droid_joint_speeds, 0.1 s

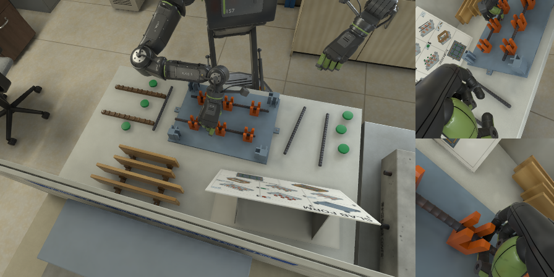R joints 67 36 -78 108 35 -98 86, 509 -166 25, -3 -8 -100, 93 -38 0, 2, tips 17 34 106, 19 58 108, 6 45 63, -10 43 56, -22 42 51. L joints 70 72 -50 115 105 -76 -19, 407 255 193, 0 0 -100, -48 88 0, 12, tips 17 -28 107, 18 -66 108, 7 -43 74, -10 -40 66, -22 -39 60. Torso joints 349. Base. Camera 995 -144 916, -45 -5 -89, 8 99 -9

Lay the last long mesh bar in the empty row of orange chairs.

[0.00, 0.00, 0.00, 0.00, 0.00, 0.00, 0.00, 0.89, -0.001, -0.038, 0.006, -0.010, 0.051, 0.004, 0.000, -0.008, 0.029, 0.001, -0.012, 0.021, 0.000, 0.000, 0.000, 0.00, 0.00, 0.00, 0.00, 0.00, 0.00, 0.00, 0.88, 0.000, 0.000, 0.000, 0.000, 0.000, 0.000, 0.000, 0.000, 0.000, 0.000, 0.000, 0.000, 0.000, 0.000, 0.000, 0.000, 0.000, 0.000, 0.00]
